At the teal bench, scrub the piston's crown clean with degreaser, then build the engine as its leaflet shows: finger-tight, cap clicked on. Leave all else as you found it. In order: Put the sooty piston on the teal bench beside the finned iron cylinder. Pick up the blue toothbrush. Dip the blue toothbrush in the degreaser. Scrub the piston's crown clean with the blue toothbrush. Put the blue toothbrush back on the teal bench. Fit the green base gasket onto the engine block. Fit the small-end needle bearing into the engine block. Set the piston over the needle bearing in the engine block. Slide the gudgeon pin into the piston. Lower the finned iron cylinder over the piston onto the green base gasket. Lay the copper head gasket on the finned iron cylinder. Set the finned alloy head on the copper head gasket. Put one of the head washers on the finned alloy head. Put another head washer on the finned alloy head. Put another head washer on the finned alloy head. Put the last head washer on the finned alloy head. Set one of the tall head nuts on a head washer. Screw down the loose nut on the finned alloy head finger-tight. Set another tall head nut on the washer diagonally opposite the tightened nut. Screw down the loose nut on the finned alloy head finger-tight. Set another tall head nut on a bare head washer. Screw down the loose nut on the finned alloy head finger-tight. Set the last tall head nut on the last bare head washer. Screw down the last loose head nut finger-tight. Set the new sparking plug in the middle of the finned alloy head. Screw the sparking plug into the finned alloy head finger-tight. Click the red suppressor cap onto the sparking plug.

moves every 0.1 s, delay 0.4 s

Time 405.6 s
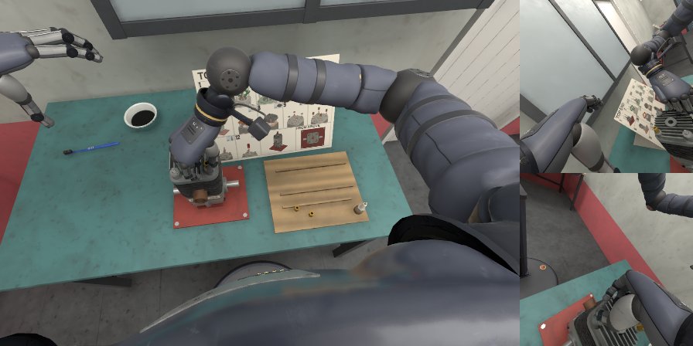C563 R470615315500600501421500438005t518533624i515563625m506543575r491540566l478539560e565580332 L419576332530591530437542435096t515523617i521384617m504383619r488382615l472386594e365570234 E484563

R497500510
R500500511i500492498
R502500509i500491498
R500500505i501491498
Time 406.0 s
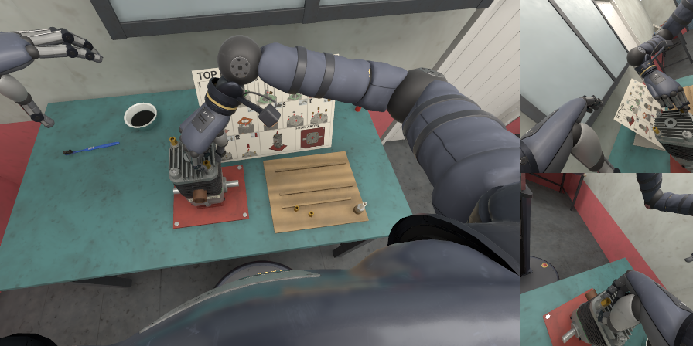C563 R472615320500600500421500438010t516530625i515568626m506543575r491540566l478539560e566580332 L419575332529591530437542435096t515523617i521384617m504383619r488382615l472386594e364570234 E484563

R490500491i501492498e490497503
R480500479
R483499482500500500500
Ri499503501
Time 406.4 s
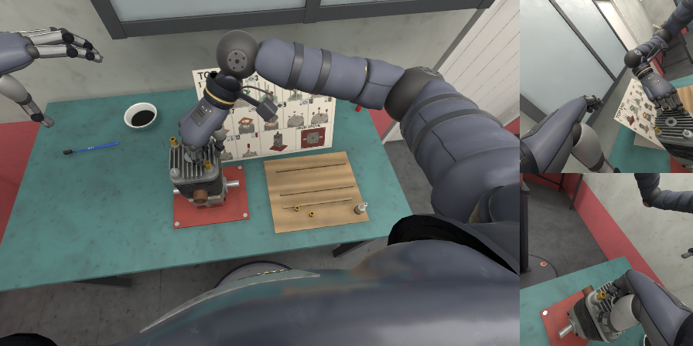C563 R471615323500600500421500438010t515530625i515566626m506543575r491540566l478539560e566579332 L419576332530591530437542435096t515523617i521384617m504383619r488382615l472386594e364570233 E484563

Rt501503499i499505501
R501500499
Rt502505499
R502500497
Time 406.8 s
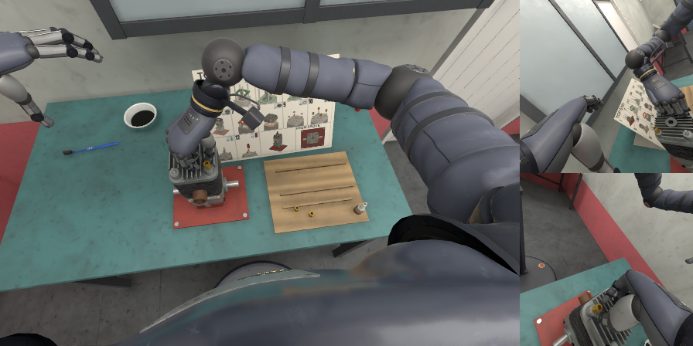C563 R466615318500600500421501439009t514527625i516559624m506543575r491540566l478539560e561579333 L419576332530591530437542435096t515523617i521384617m504383619r488382615l472386594e364570233 E484563

R505500496t503505499
R506500494t503506499
R506500491t505506499
R504500489
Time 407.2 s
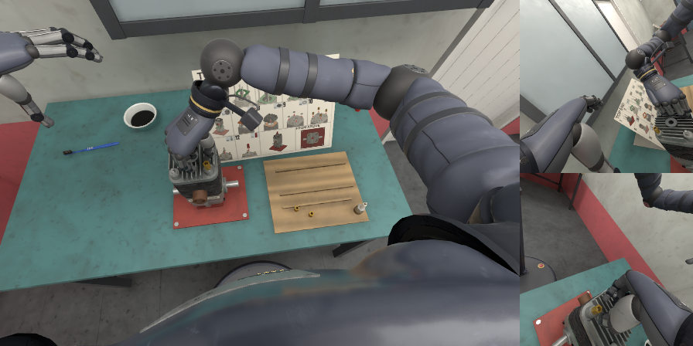C563 R465615318500600500421500439011t514527625i515563625m506543575r491540566l478539560e560579333 L419576332529591530437542435096t515523617i521384617m504383619r488382615l472386594e364570233 E484563

R501499488t509507499
R499499489t509510498
R499500493t505511498
R510500508t500506499
